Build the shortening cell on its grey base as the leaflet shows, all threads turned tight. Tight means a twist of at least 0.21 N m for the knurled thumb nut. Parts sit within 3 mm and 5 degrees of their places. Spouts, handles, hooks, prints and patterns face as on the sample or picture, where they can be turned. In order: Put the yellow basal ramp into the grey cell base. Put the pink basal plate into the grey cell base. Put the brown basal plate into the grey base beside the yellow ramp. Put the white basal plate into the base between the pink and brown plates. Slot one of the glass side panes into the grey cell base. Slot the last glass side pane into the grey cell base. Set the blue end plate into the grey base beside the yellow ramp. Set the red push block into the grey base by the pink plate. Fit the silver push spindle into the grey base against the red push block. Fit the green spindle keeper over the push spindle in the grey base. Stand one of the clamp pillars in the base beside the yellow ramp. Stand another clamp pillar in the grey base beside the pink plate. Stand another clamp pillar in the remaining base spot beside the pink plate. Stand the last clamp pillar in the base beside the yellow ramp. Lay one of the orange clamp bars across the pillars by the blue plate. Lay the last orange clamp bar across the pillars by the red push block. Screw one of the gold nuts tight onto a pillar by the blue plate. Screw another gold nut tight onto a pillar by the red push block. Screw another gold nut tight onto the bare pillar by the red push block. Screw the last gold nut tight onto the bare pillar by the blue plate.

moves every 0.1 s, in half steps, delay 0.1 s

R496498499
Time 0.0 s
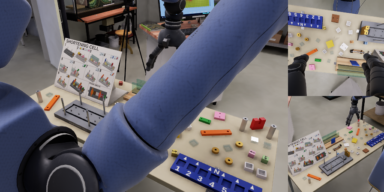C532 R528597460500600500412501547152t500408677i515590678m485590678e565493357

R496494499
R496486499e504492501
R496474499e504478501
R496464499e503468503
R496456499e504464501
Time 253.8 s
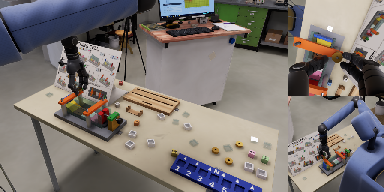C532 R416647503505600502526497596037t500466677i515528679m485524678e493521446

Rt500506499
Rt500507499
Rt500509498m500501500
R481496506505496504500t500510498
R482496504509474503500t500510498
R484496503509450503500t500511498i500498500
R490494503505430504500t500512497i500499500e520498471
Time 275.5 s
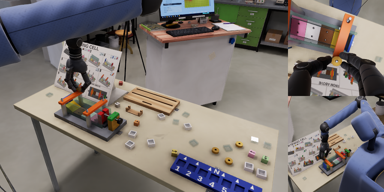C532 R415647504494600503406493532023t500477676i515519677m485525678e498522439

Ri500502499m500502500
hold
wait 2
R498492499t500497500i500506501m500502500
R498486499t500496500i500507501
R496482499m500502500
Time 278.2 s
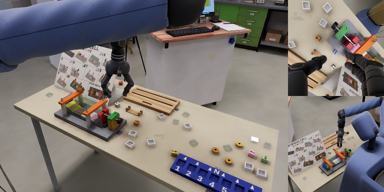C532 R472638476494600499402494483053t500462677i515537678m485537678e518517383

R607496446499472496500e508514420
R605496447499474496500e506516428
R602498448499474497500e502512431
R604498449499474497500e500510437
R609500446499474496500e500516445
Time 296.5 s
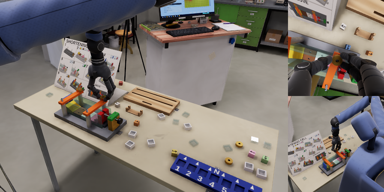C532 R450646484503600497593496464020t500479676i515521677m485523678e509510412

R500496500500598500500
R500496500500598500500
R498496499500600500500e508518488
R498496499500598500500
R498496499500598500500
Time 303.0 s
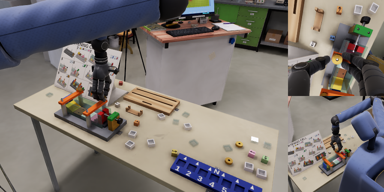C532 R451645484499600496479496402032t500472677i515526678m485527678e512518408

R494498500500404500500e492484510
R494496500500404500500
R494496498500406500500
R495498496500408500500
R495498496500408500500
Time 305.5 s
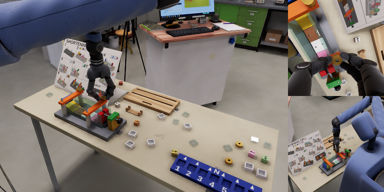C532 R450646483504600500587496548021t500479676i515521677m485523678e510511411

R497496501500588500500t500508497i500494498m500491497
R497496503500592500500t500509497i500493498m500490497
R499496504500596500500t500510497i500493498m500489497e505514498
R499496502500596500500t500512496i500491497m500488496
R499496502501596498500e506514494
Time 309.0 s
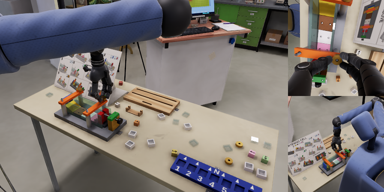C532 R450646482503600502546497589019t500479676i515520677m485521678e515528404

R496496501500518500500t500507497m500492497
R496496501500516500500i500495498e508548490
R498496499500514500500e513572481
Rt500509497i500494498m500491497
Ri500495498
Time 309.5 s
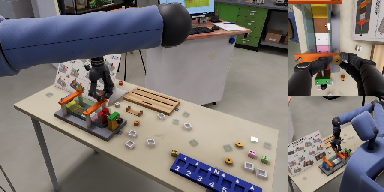C532 R450646482503600501559497581019t500479676i515520677m485521678e516537403

R496496499501500498500t500510497i500494498m500491497
Rt500509497
hold
R498496499500498500500t500505499i500497499m500495499
R496496499500496500500t500501500i500499500m500499500e502492494
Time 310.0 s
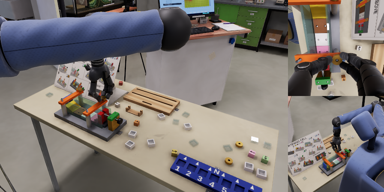C532 R450646482503600502560497580019t500479676i515520677m485521678e516538403

R496494499500484500500t500499500i500501500m500501500e499476497
R496494499500464500500t500497500i500503500m500503500e496454499
R496494499500444500500t500496500i500504500m500504500e498450493
R499492497500424500500t500496500i500504500m500504500
R501494498500412500500i500502500e503494484
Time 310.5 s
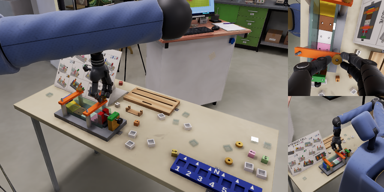C532 R450646482503600502537497593025t500476677i515523678m485525679e516529404

R501496498500410500500i500502500
R501496498500408500500t500499500e503494486
R500498500500408500500t500499500
R499496502500408500500t500499500i500501500
R500498500500408500500t500499500e503498491
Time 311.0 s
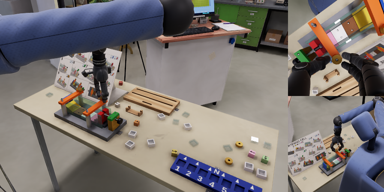C532 R450645482500600503453497588031t500473677i515526678m485527679e516526401

R500498500500408500500
R499498502500408500500e501492496
R499498502500408500500
R499496504501410498500e499492504
R497496503501410498500
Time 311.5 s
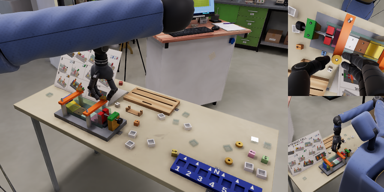C532 R451645483497600501402497520032t500472677i515526678m485527679e516524401

R497496503500408500500e498488506
R497498501500408500500
R497496501500406500500e494488511
R495498502500404500500
R495496502501404498500e493486514
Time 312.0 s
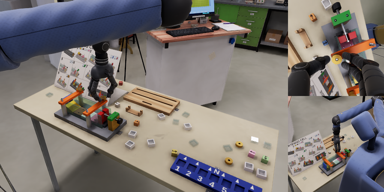C532 R451645483497600498422496437032t500472677i515526678m485527679e514521404

R496496501501406498500
R494496500500406500500e494486511
R494498500500406500500
R493498502500404500500
R494498500500404500500e492486512
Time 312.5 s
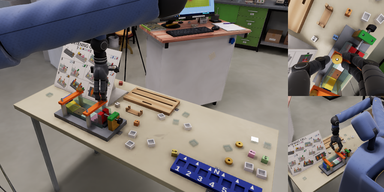C532 R451645484500600496502496400032t500472677i515526678m485527679e512516409

R494496498500404500500
R492496497500404500500
R492496497500408500500
R495496496500408500500
R495498496501406498500
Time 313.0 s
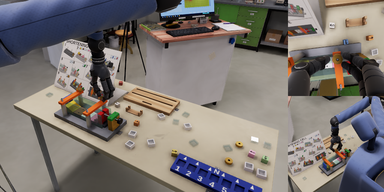C532 R450645484502600496580496441032t500472677i515526678m485527679e510513412

R495498496501404498500
R497498497500406500500
R498500495500406500500e505496487
R498500495500412500500
R497500497500422500500
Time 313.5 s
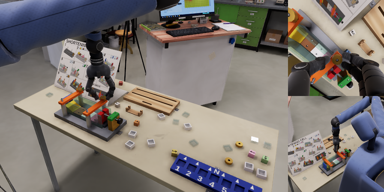C532 R449645483504600500596496527032t500472677i515526678m485527679e510511411

R496500499500450500500
R496498499500480500500
hold
R498498499
Rt500503500i500498500m500496499
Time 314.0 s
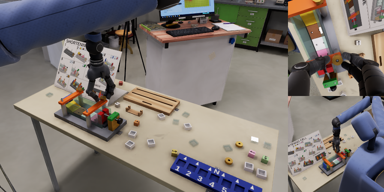C532 R449646483504600501578496562032t500472677i515526678m485527679e510511410

R498498499500502500500t500505500i500496500m500494499
R498496499500504500500t500505500i500496500e501498496
R498496499500506500500t500505500i500496500m500499500
R496496499500506500500t500501500i500499500m500499500
R496498499500508500500t500505498i500497499m500496499
R496498499500512500500t500508497i500495498m500493498
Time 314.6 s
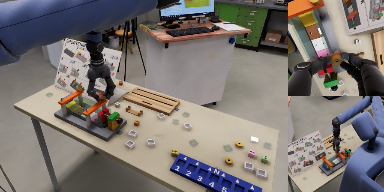C532 R450646483504600501580496559024t500477677i515523678m485524678e510510410

R496498499500528500500t500509496i500494498m500491497
R497496501500548500500
R497496501500570500500t500509497i500493498m500490497e498508506
R497496503500586500500t500510497
R497496503500592500500t500511496i500492498m500489497
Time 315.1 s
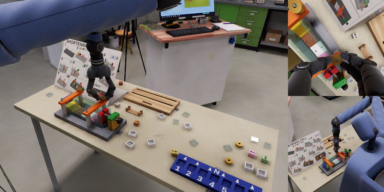C532 R450646483504600500596496526021t500478676i515521677m485523678e510512411

R497496501500594500500t500513495i500491497m500488496e502512501
R499496502500594500500i500490497m500487496
R499496502500596500500
R500496500500598500500i500491497
R498496499500600500500e504514493
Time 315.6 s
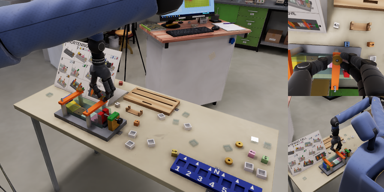C532 R450646484502600497580496440021t500479676i515521677m485523678e511515411

R498496499500598500500
R498496499500598500500
R500496500500600500500e506518487
R498496499500598500500
R499496497500596500500
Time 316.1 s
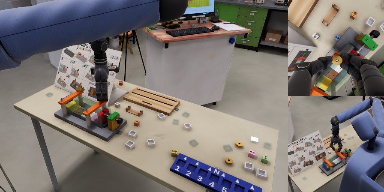C532 R451646484499600496498496400020t500479676i515521677m485522678e513519408

R499496497500594500500e508518482
R499496497500594500500
R497496497500594500500
R497496497500596500500e506514483
R497496497500594500500
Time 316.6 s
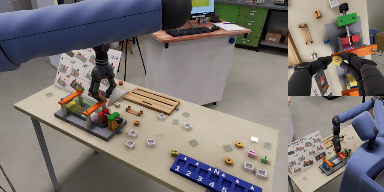C532 R451646483497600498420496440020t500478676i515521677m485522678e515524404

R496496499500594500500
R496496499500592500500e508516484
R496496499501592498500
R496496499501590498500e503506492
R496496499500590500500
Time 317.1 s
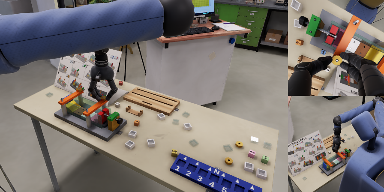C532 R451646482498600501403497524020t500478676i515521677m485522678e516527401

R496496499500590500500
R496496499500590500500e501508496
R494496498500592500500
R494496500500592500500
R496496501501590498500e501508504
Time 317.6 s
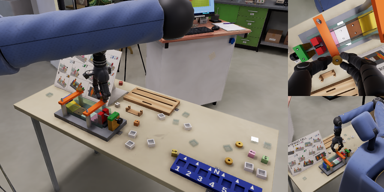C532 R450646482500600503456497590020t500478676i515521677m485522678e516529401

R496496501501590498500
R496496501500590500500e498504506
R496496501500570500500e499496504
R496496499500540500500e496490505
R498496499500522500500i500492498
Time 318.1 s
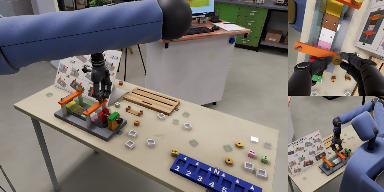C532 R450646482502600502534497594020t500478676i515521677m485522678e516530403

R498496499501520498500t500509497i500495499m500491497
R498496499501518498500t500511496i500494498m500489496
R498496499500518500500t500512496i500492497m500488496
R496496499500518500500t500511496i500493497m500489496
R496496499500518500500t500512496i500492498m500488496e508550488
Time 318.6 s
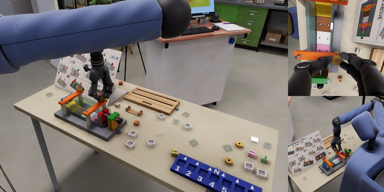C532 R450646482503600502552497586021t500478676i515521677m485522678e515529404

R498496499500514500500t500511496i500494498m500489496e509564486
Rt500509497i500495499m500491497
Rt500510496i500494498m500490496
Rt500512496i500493498m500489496
Rt500513495i500492497m500488496
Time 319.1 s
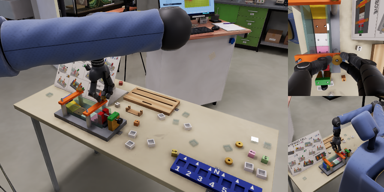C532 R450646482503600502560497580021t500478676i515521678m485522678e516537403

R498496499500498500500t500506498i500496499m500494498
R496496499500494500500t500499500i500501500m500501500e502492494
R496496499501480498500t500498500i500502500m500502500e498470499
R496494499501460498500t500497500i500503500m500503500e496448501
R499492497500440500500t500497500i500504500m500504500e496454494
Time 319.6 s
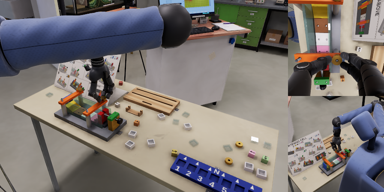C532 R450646482503600502554497584024t500476676i515522678m485523678e516534404

R499492497500422500500t500497500i500503500e500476487
R501496496500410500500m500501500e504494482
R503496499500408500500t500498500i500501500
R500498500500410500500i500501500e502496488
R500498500500410500500
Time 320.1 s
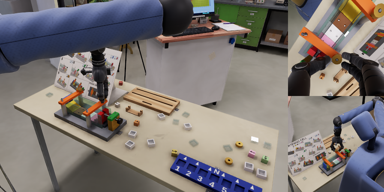C532 R450645482501600503483497599031t500473677i515526678m485527678e516527402

R500496500500408500500
R500496500500408500500e499496496
R499496502500410500500
R499496502500410500500
R497498501500410500500e496494505
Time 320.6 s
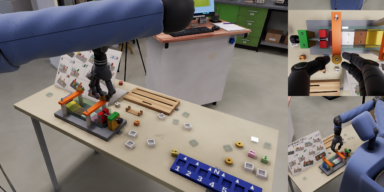C532 R451645482498600502414497551032t500472677i515526678m485527678e516525401

R497498503501410498500
R499496504501408498500e498490506
R497498501500404500500
R497498501500404500500e494488511
R497498501500404500500
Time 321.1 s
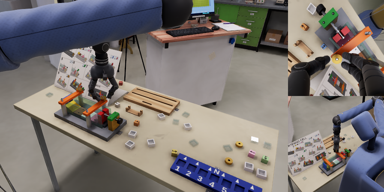C532 R451645483497600499406497465032t500472677i515526678m485527678e515522403

R494494504500406500500
R493496502501406498500e492486516
R494498500501404498500
R494498500500406500500e494488511
R494498500500404500500
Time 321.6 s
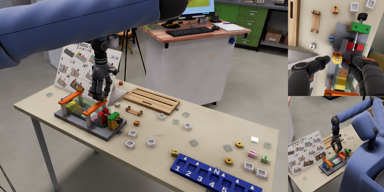C532 R451645484499600497470496405032t500472677i515526678m485527678e512517408

R494496500500404500500e492484512
R494496500500406500500
R494496498500406500500
R494496498500408500500e503504499
R494496498500408500500
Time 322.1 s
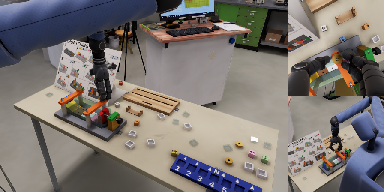C532 R450645484501600496557496418032t500472677i515526678m485527678e510513411

R494498498501406498500
R495498496501404498500e498492499
R495498496500404500500
R497500497500408500500e500490494
R498502495500418500500
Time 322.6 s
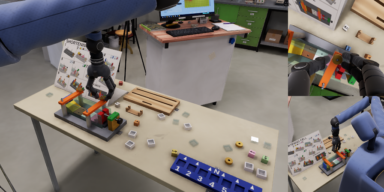C532 R449645483504600498600496494032t500472677i515526678m485527678e510512412

R497500497500438500500
R497500497500470500500
R496498499
hold
hold
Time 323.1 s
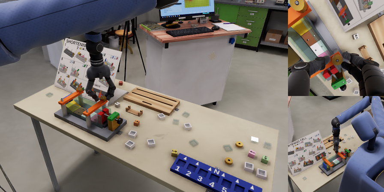C532 R449646483504600500592496538032t500472677i515526678m485527678e510511411

R498496499500502500500t500505500i500493500m500495500
R498496499500504500500i500490500
R498498499500506500500t500505500i500496500m500495500
R498498499500506500500t500505500m500501500
R496498499500508500500t500505500i500502500m500501500
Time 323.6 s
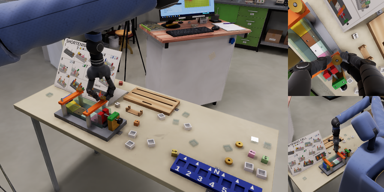C532 R450646483504600500593496536023t500476677i515521678m485523678e510511411

R496498499500516500500t500508497i500492498m500493498
R498498499500534500500t500516493i500484495m500484495
R497498501500552500500t500523489i500478492m500478492e502506501
R497498501500572500500i500480492
R497496501500590500500m500480493
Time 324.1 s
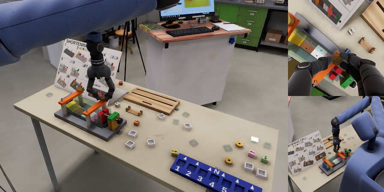C532 R450646483504600499600496503018t500480676i515519678m485522678e510512412

R499496502500596500500e503516499
R499496502500598500500
R497496501500598500500
R500496500500598500500e504516493
R500496500500596500500
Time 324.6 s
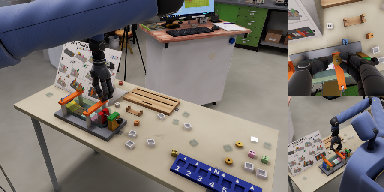C532 R450646484502600496563496423018t500480676i515519677m485521678e511516411

R498496499501598498500
R498496499500596500500e510518484
R499496497500598500500
R499496497500596500500
R499496497500598500500e509518480
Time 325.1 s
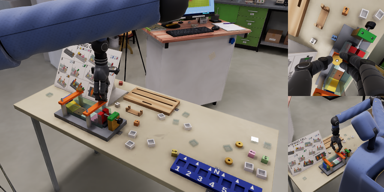C532 R451647484499600496476496403017t500480676i515518677m485521678e513519408

R499496497500598500500
R497496497501598498500
R497496497501596498500e508516482
R496496499500594500500
R496496499500594500500e508512482
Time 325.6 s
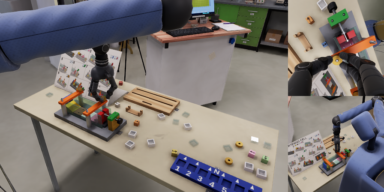C532 R451647483497600499408497461017t500480676i515518677m485521678e515524404

R496496499500592500500
R496496499500592500500
R496496499500584500500e504508489
R496496499501572498500
R496496499501546498500
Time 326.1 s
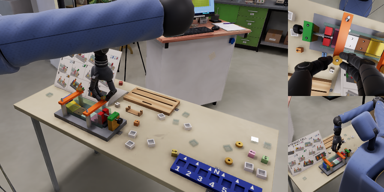C532 R451647482498600501409497542017t500480676i515518677m485521678e516527401

hold
R497496501500502500500
hold
R497496501500502500500
R497496501500520500500
